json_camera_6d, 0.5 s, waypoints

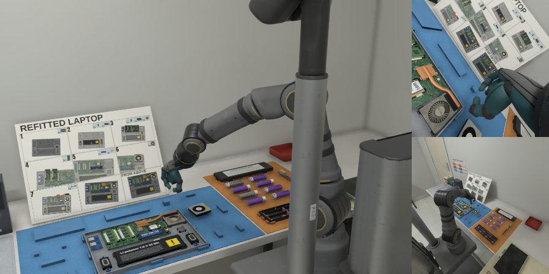R -98 158 1239, 3 94 34, -63 -25 74, 8, tips 14 23 90, 15 52 91, 5 37 61. Base. Camera 637, -2 -94 -34
{"arm": {"position": [-0.098, 0.158, 1.239], "rotation": [-0.777, 0.234, -0.585, -0.629, -0.246, 0.737], "gripper": 0.008, "thumb": [0.014, 0.023, 0.090], "index": [0.015, 0.052, 0.091], "middle": [0.005, 0.037, 0.061]}, "base": [0.000, 0.000, 0.000]}

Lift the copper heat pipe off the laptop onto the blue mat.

{"arm": {"position": [-0.138, 0.219, 1.202], "rotation": [-0.754, 0.236, -0.613, -0.656, -0.236, 0.717], "gripper": 0.007, "thumb": [0.014, 0.025, 0.090], "index": [0.015, 0.054, 0.091], "middle": [0.005, 0.037, 0.062]}, "base": [0.000, 0.000, 0.000]}
